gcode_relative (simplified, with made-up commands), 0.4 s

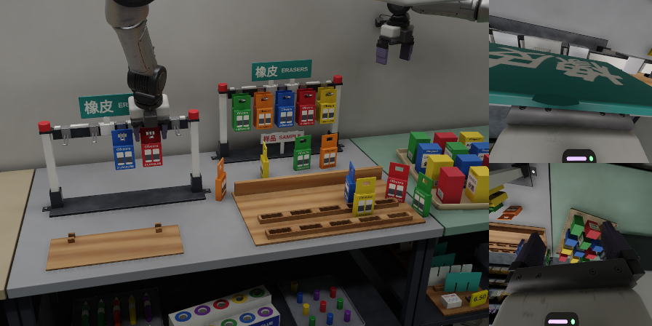R 431 -329 1155, 0 1 -100, 7 -100 -1, 94. L 408 490 1061, 34 -9 -94, -24 -97 0, 57. Base. Camera -835 868 1583, 80 -42 -43, -46 -89 0

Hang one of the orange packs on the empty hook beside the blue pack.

T2 G91 G1 X-10.4 Y-12.1 Z45.3 A0.3 B0.5 C4.1 S65.9
